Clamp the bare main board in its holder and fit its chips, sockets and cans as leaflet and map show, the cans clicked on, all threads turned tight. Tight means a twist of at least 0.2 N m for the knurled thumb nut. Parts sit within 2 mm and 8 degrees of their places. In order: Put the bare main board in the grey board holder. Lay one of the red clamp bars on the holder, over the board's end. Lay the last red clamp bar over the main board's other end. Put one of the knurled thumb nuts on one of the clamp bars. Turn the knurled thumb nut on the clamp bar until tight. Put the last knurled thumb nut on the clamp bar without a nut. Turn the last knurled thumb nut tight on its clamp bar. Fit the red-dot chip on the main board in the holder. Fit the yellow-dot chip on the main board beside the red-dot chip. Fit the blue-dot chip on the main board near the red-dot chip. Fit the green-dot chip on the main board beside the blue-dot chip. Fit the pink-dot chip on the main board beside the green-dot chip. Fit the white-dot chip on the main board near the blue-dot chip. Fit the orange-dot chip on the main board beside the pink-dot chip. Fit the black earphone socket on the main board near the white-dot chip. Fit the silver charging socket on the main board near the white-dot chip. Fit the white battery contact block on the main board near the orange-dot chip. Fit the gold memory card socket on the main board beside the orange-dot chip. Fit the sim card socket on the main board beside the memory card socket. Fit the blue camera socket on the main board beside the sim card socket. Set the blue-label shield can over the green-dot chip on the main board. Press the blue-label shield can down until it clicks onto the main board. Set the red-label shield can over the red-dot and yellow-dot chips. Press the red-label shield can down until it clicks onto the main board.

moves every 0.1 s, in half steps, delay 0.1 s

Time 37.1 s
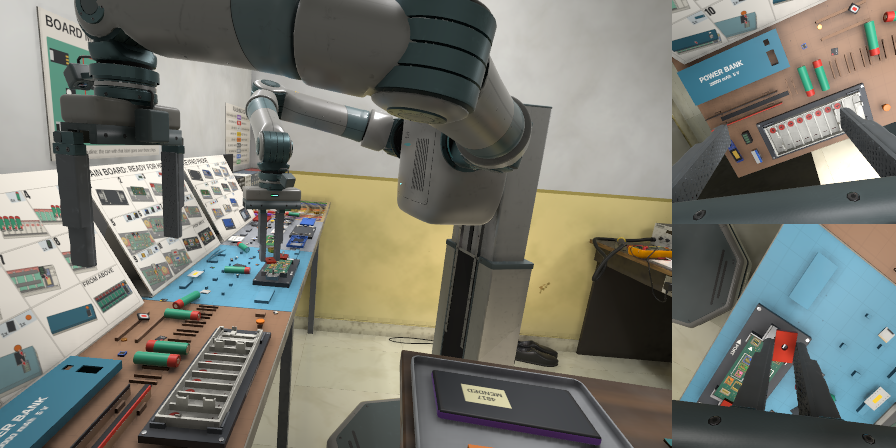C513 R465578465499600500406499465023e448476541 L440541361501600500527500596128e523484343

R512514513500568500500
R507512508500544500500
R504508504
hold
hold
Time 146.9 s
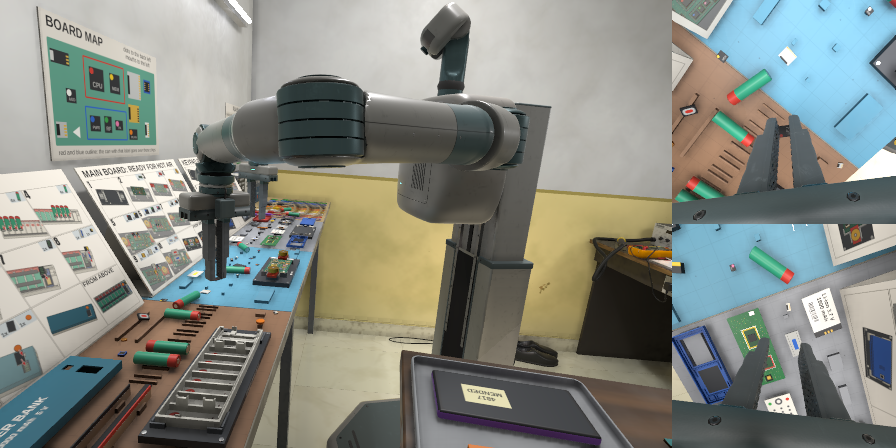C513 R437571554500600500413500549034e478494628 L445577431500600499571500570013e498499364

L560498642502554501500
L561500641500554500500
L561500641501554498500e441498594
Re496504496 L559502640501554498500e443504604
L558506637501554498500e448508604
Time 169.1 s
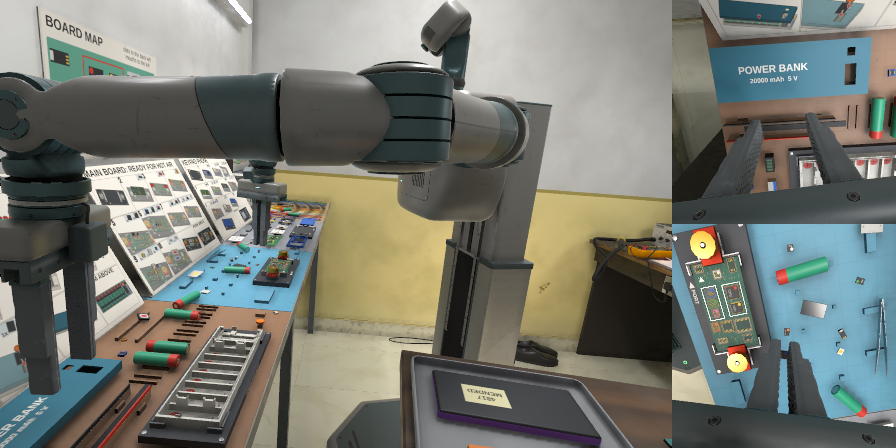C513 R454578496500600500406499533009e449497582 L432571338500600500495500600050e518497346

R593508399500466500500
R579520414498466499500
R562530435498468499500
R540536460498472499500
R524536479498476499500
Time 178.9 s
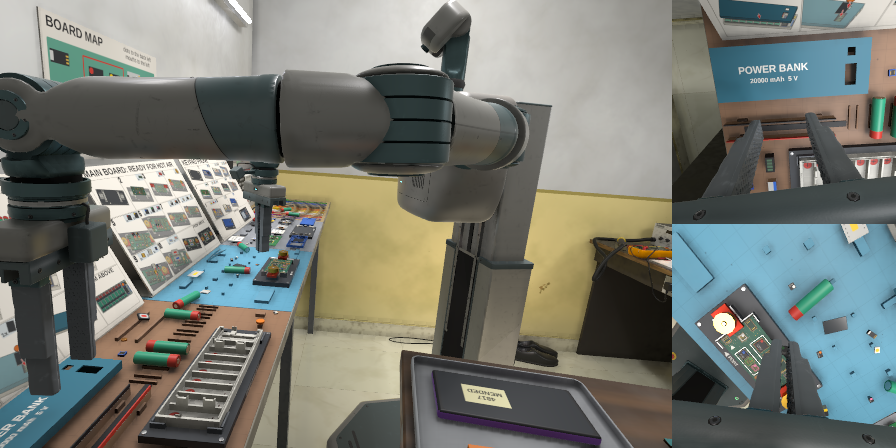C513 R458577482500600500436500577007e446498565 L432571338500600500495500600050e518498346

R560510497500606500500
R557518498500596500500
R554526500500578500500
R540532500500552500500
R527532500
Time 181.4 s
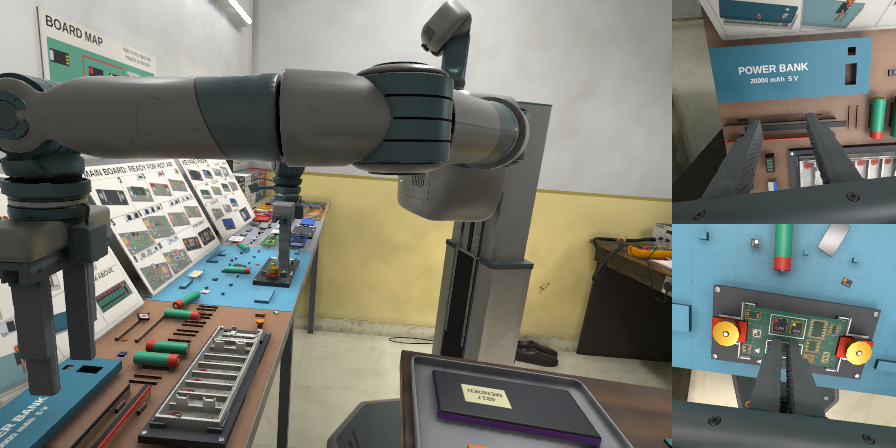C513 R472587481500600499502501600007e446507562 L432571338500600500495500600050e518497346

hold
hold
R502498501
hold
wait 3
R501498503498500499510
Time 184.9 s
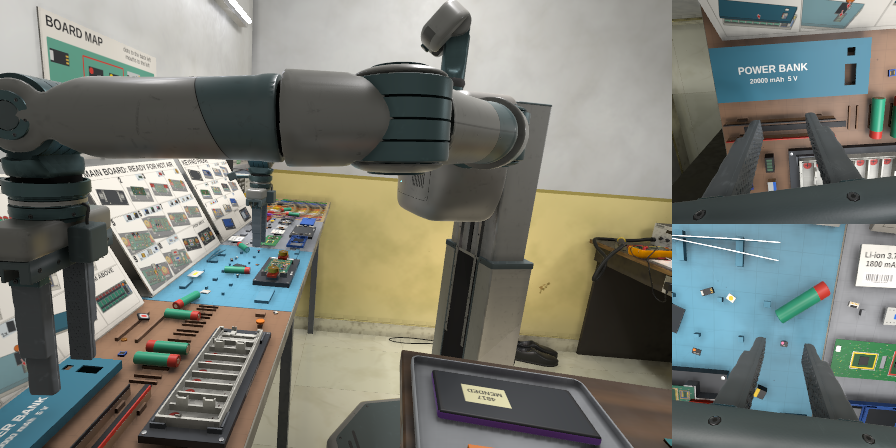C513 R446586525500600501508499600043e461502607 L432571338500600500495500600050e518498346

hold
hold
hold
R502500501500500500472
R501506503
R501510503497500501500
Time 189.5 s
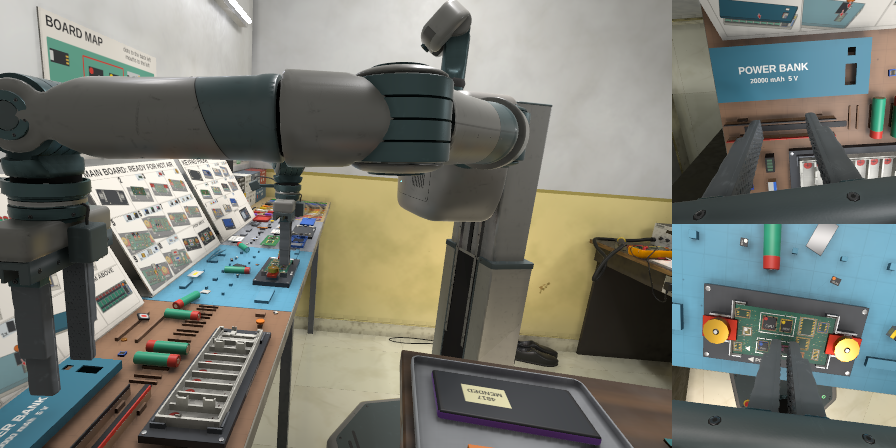C513 R472586484500600500503500600008e446506565 L432571338500600500495500600050e518498346

hold
hold
R504500502
R504502502502500501500
hold
R501502503
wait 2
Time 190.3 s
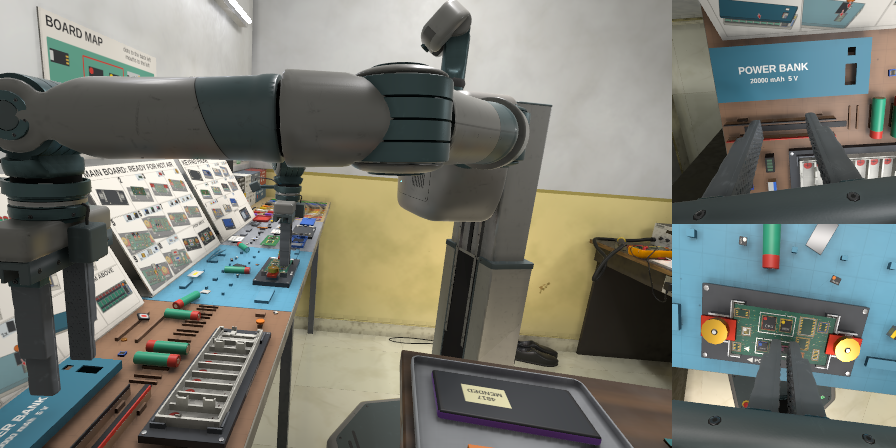C513 R472587484500600501503499600008e446506564 L432571338500600500495500600050e518498346

hold
R502498501499500502510
R502498501499500502504
hold
hold
hold
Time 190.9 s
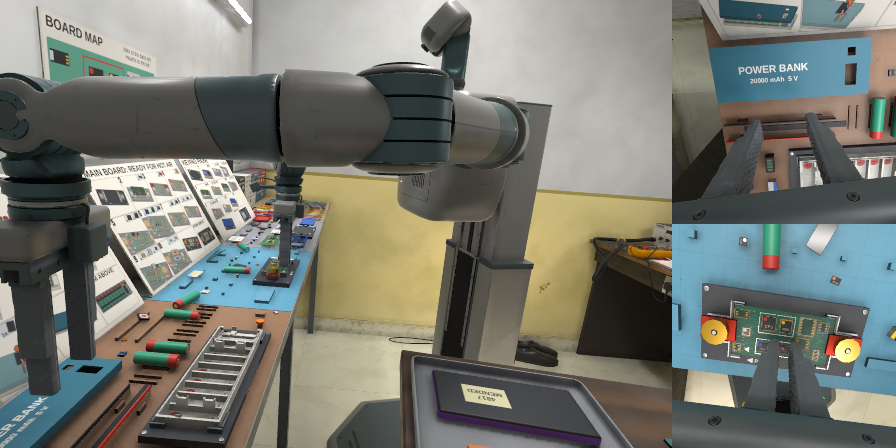C513 R472587484499600500503500600012e446506564 L432571338500600500495500600050e518498346

hold
R501490503498500499500
R501478503499500497500
R494462499
R482452491
R455452477
R429458464500504500530
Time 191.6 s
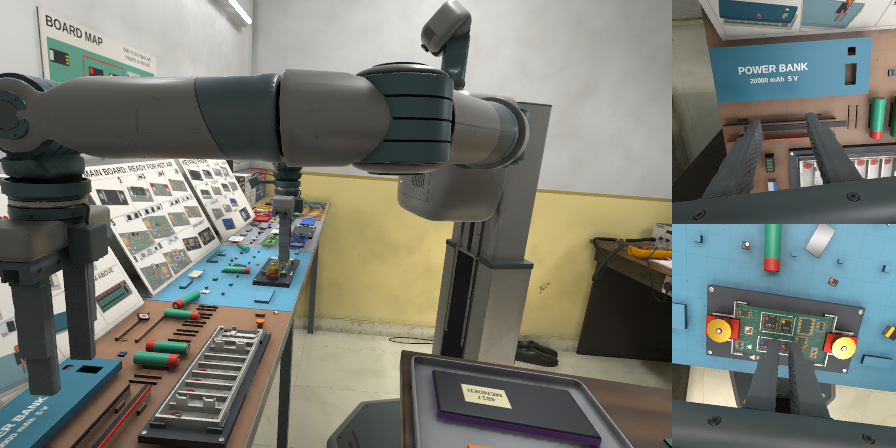C513 R471582484500600500503500600012e446504564 L432571338500600500495500600050e518498346

R402476450500506500500
R384492441500508500500e495488457
R392510443e496500455
R411526455499506502500
R443536471
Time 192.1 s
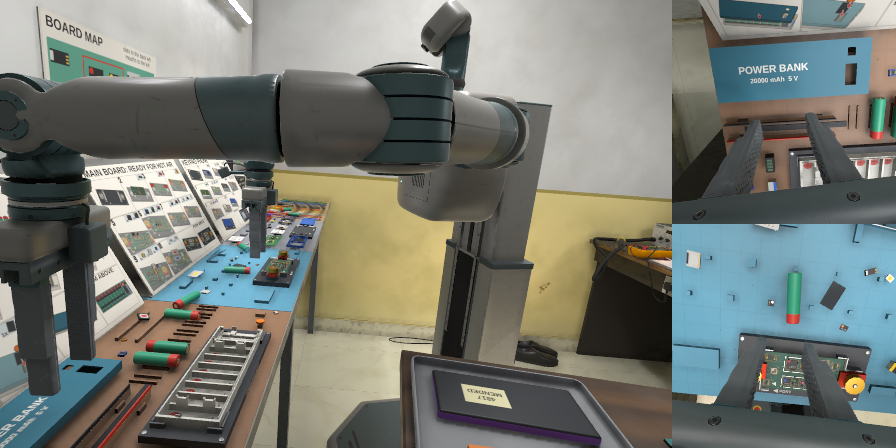C513 R456578476501600500506500600042e445500558 L432571338500600500495500600050e518498346

R467538486
R485534495
R496526500
R499518502
R502510501
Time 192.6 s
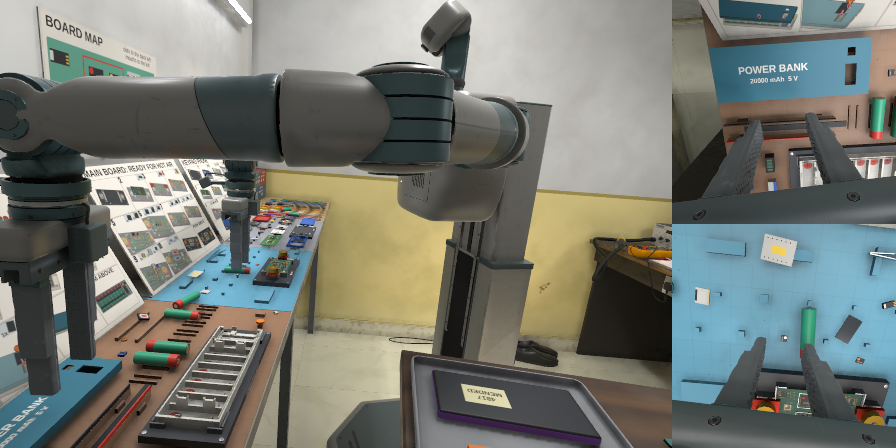C513 R446585470501600500508500600042e445504555 L432571338500600500495500600050e518498346

hold
R502502501
hold
hold
hold
R501498503500500500472
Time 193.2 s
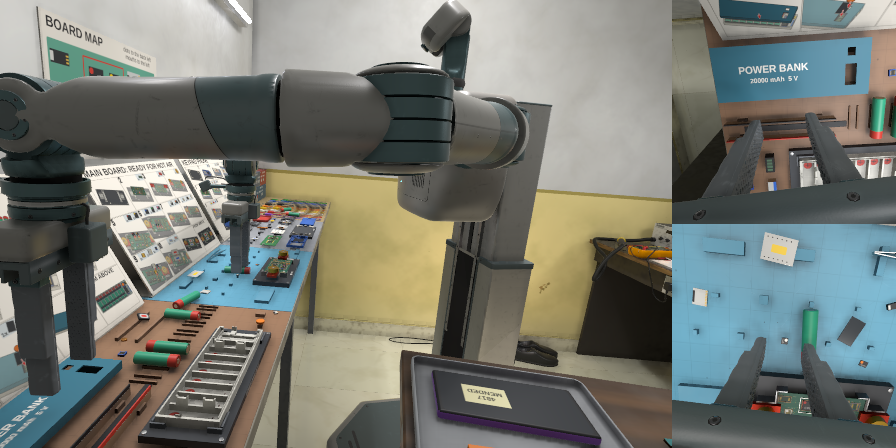C513 R446586470501600500508500600042e445505554 L432571338500600500495500600050e518498346

R501502503
R501508503
R501512503499500502500
R501514503
R501514503
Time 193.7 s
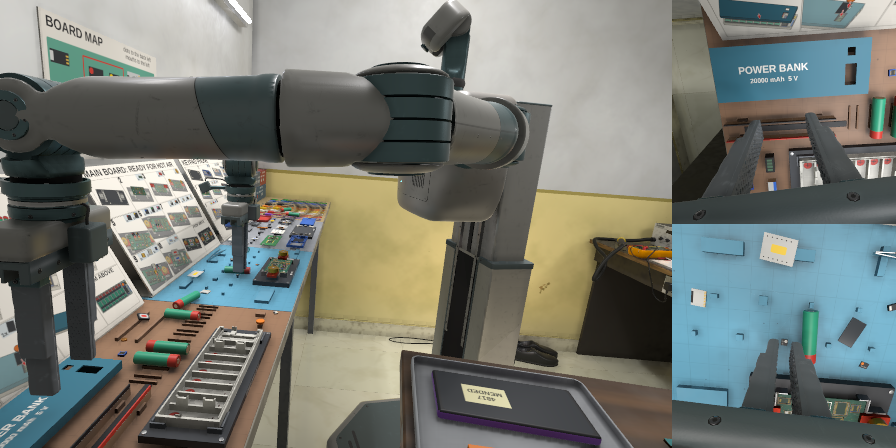C513 R445587470501600500508500600014e445506554 L432571338500600500495500600050e518498346

R501514503
R501512503
hold
R502504501
hold
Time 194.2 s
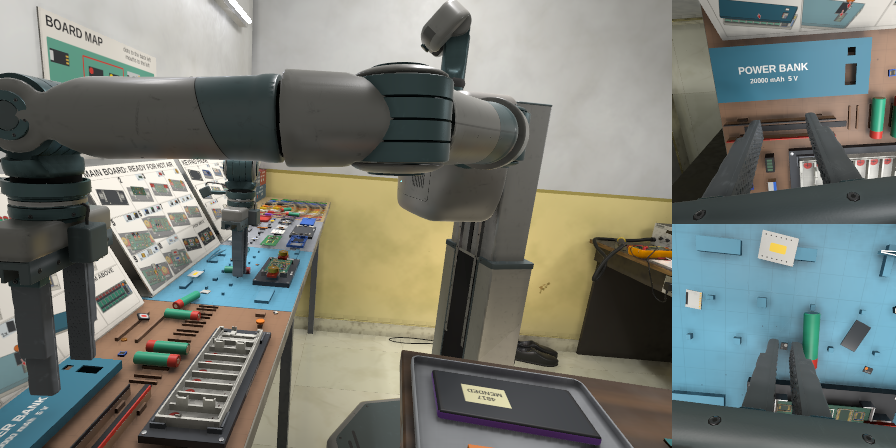C513 R445590470500600500508500600014e446507554 L432571338500600500495500600050e518498346

hold
hold
R501498503500500500486
hold
hold
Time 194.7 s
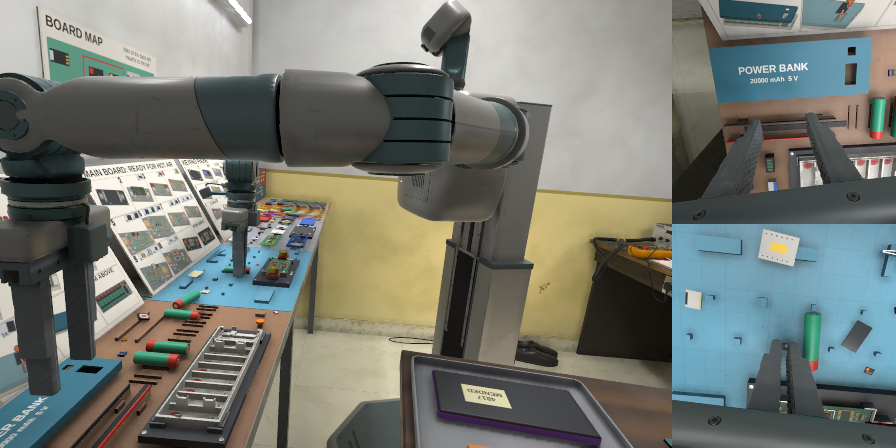C513 R445591470500600500508500600007e446508554 L432571338500600500495500600050e518498346

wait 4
R501492503
R501486503
R504472502
R505458503
R510448503500486500500
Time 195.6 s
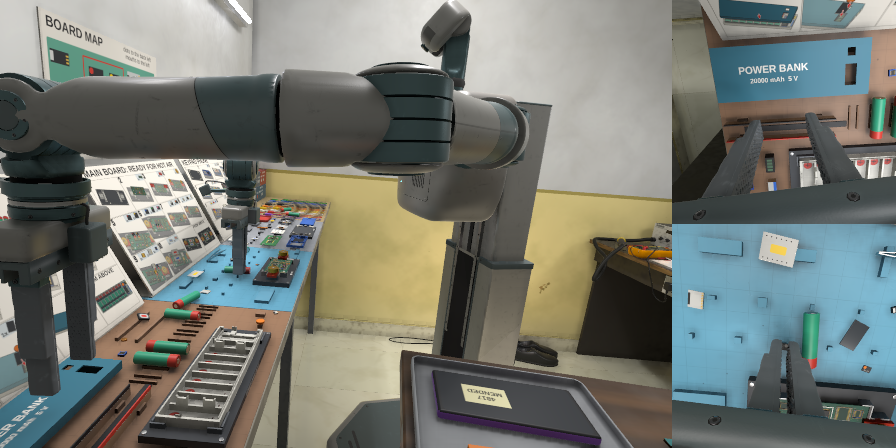C513 R445589470500600500508500600007e446507554 L432571338500600500495500600050e518498346

R515446505500468500500
R526450506500444500500
R536456509500424500500
R546466510501412498500
R553476511501406498500
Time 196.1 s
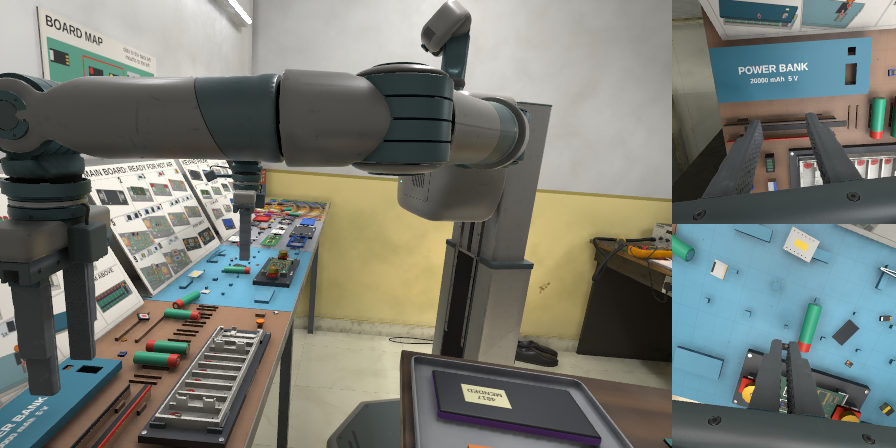C513 R448580471500600500484500599007e445501555 L432571338500600500495500600050e518498346

R557484511501404498500e499484502
R559494512500404500500
R559500512500402500500
R559506512500402500500
R555516510501402498500
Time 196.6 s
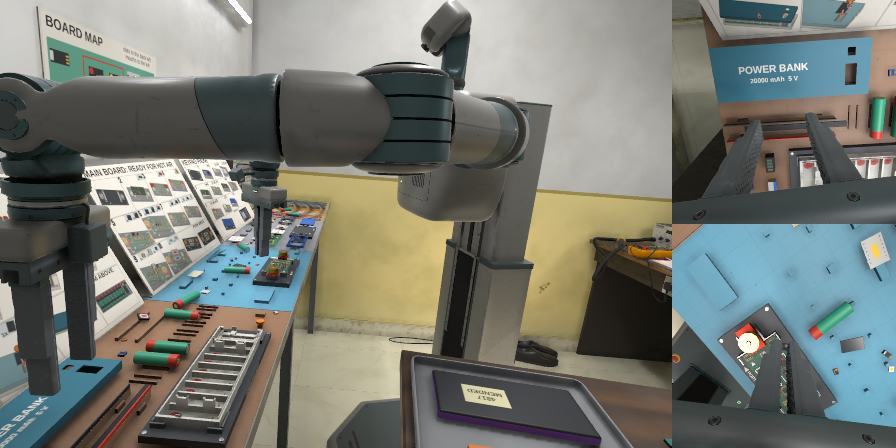C513 R459577473500600500429500570007e445498556 L432571338500600500495500600050e518498346

R549526509501404498500
R538534508499412497500
R526536506498424499500
R515532505498448499500
R507526504
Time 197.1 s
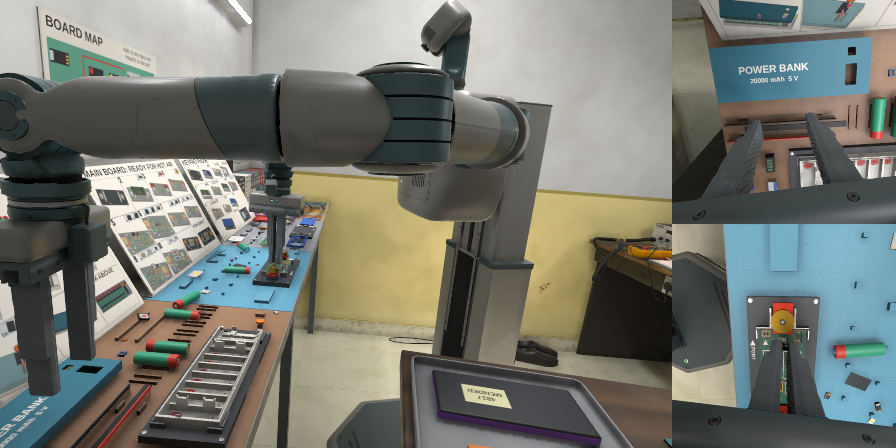C513 R467583474501600500401501512007e445501555 L432571338500600500495500600050e518498346

R504516502500488500500
R502510501e500504496
R501506503e500498496
R501502503
hold
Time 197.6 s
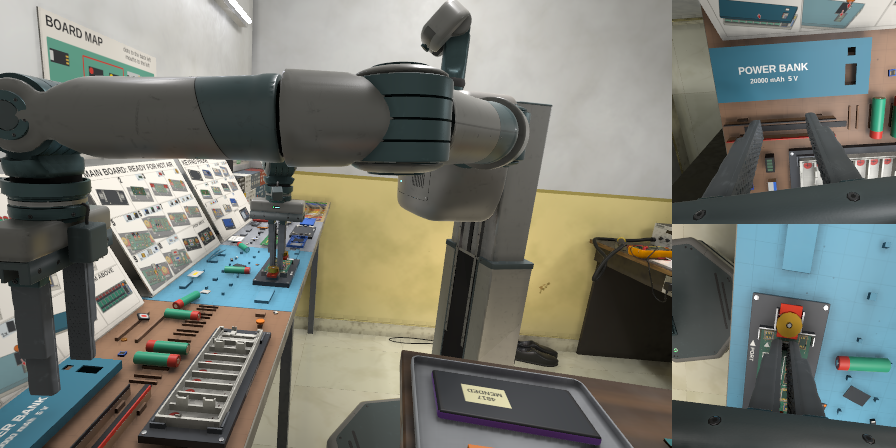C513 R468586474501600500400501503007e445503555 L432571338500600500495500600050e518497346

hold
hold
R501500503
R501502503499500502500
hold
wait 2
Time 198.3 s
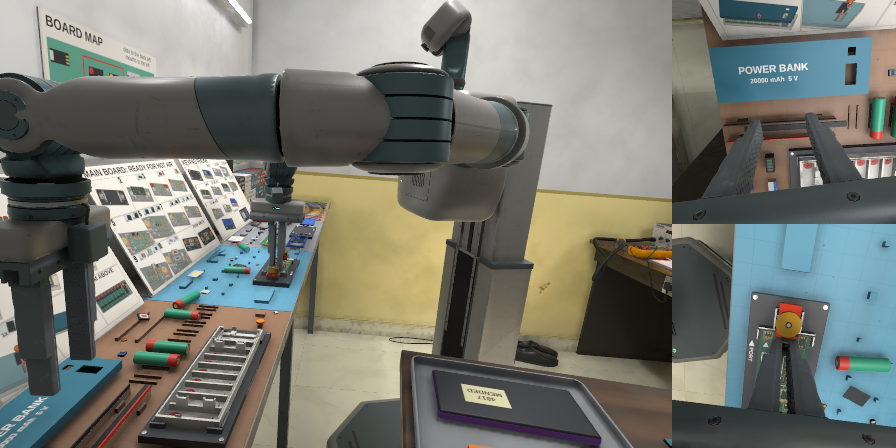C513 R468586474500600500400500503007e445502555 L432571338500600500495500600050e518497346

R504500502
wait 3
R501498503500500500510
R501498503500500500504
hold
hold
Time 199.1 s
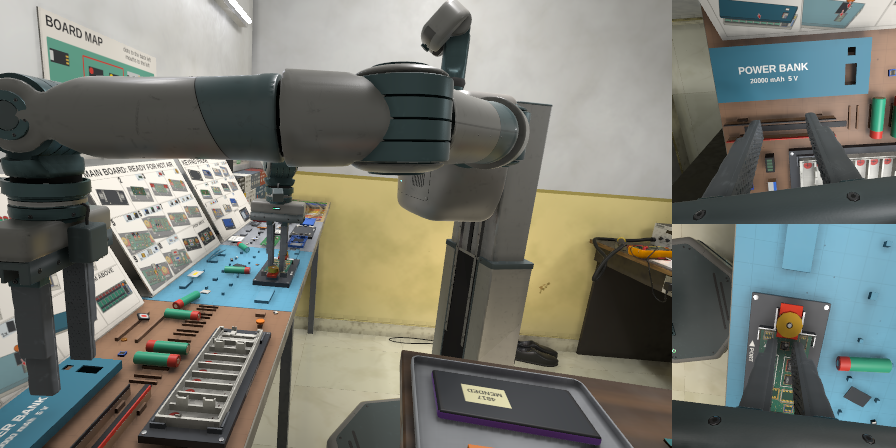C513 R468587474500600500400500503017e445503555 L432571338500600500495500600050e518497346

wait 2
R501490503
R501480503
R498466508
R494456512500496500500
R486456524500482500500
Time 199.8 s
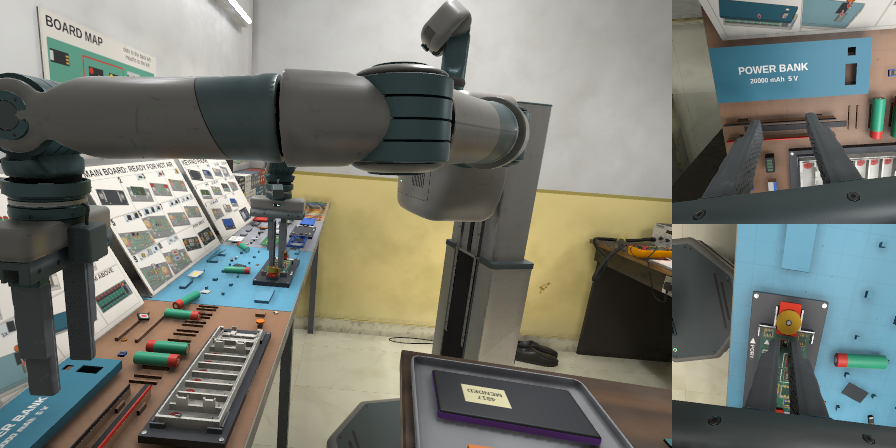C513 R467584475500600500400500503011e445501555 L432571338500600500495500600050e518497346

R478462534500464500534
R474472543500442500500
R469480547500426500500
R468486549500414500500
R468492551500408500500
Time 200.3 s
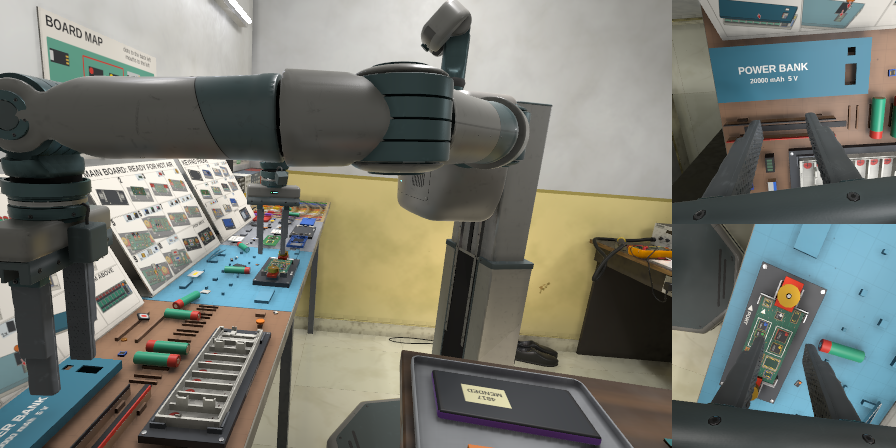C513 R463578481500600500404500473045e446496562 L432571338500600500495500600050e518497346

R467496553500406500500e510488556
R467500553500406500500e510492552
R467504553500406500500e511494548
R468510551500408500500e511502546
R470520545500416500500e511504541
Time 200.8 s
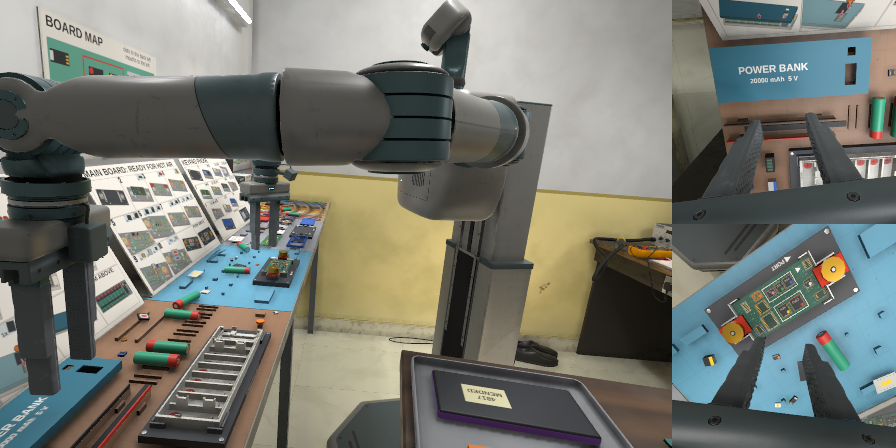C513 R456577491500600500438500422045e447494573 L432571338500600500495500600050e518497346

R472528542500430500500e507510535
R480534530500454500500e506516523
R486536522e504524513
R495532511499490502500
R499524506
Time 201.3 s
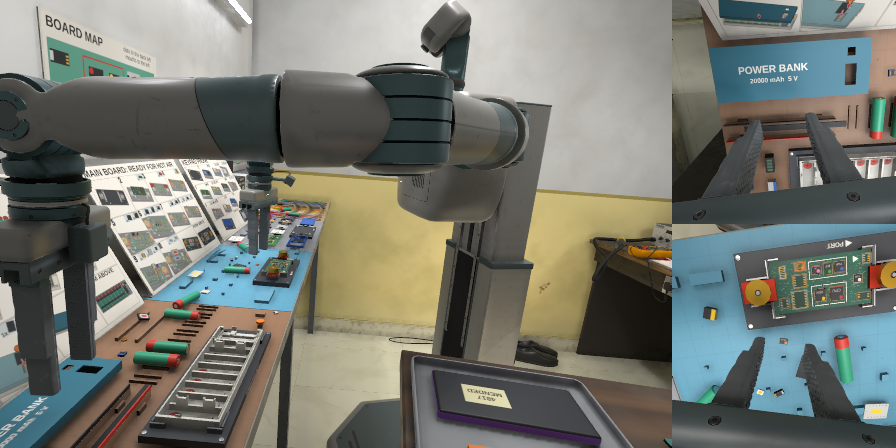C513 R451583497501600500471500404045e449496580 L432571338500600500495500600050e518498346

R501516503
R503510504
hold
hold
R502500501
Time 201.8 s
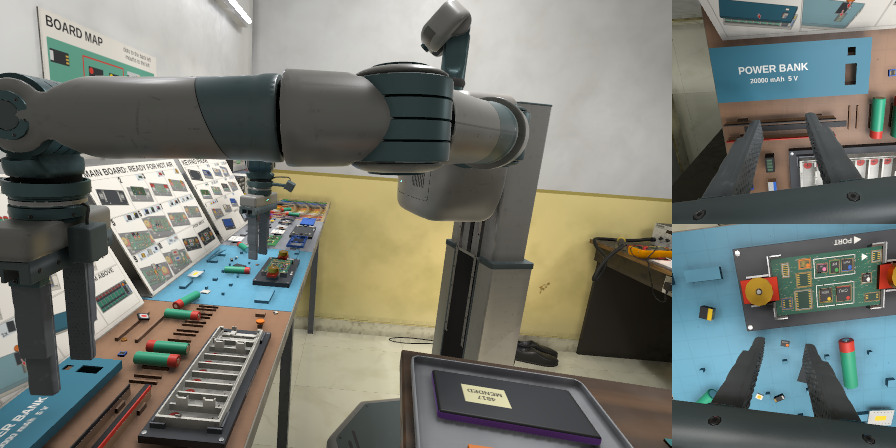C513 R451586497500600499472500404045e449499580 L432571338500600500495500600050e518498346

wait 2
R501502503500500500472
R501506503
R501510503502500501500
R502512501
R502514501
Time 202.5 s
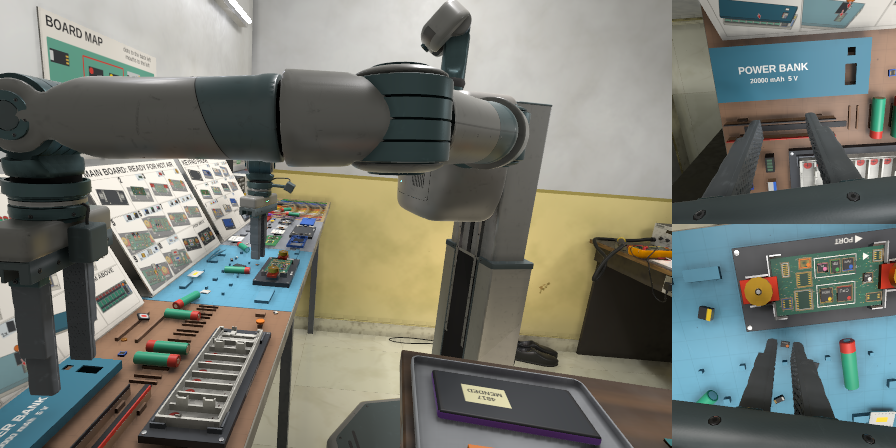C513 R451587497500600500472500404017e449499580 L432571338500600500495500600050e518498346

R502516501
R502516501
R502514501
R502514501
R500512500
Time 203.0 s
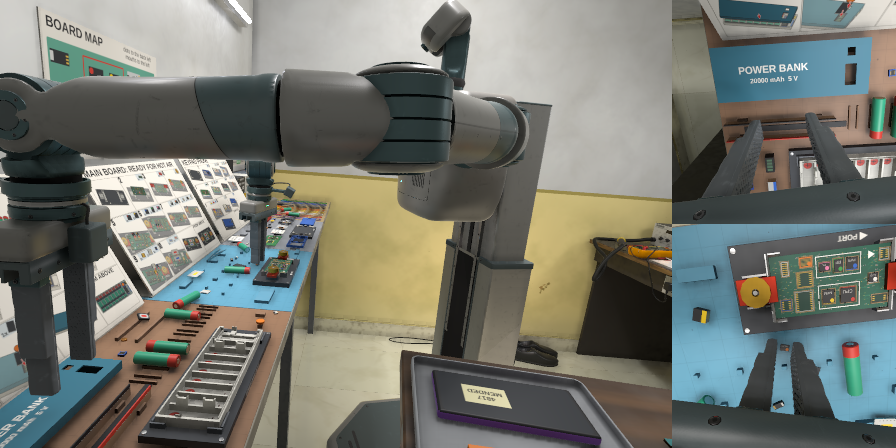C513 R451590497500600500472500404017e449501579 L432571338500600500495500600050e518498346

R500510500
R500506500
R502504501
hold
hold
R502502501500500500483
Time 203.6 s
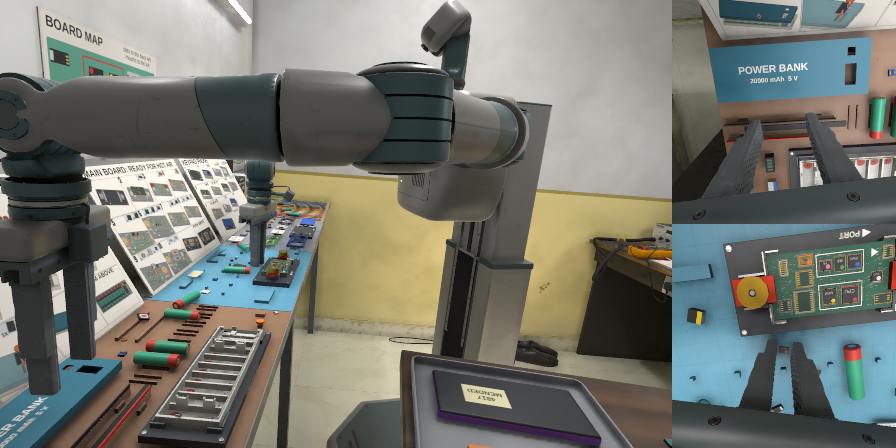C513 R451592497500600500472500404017e449502579 L432571338500600500495500600050e518497346

hold
hold
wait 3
R503500504
R501492503
R501480503
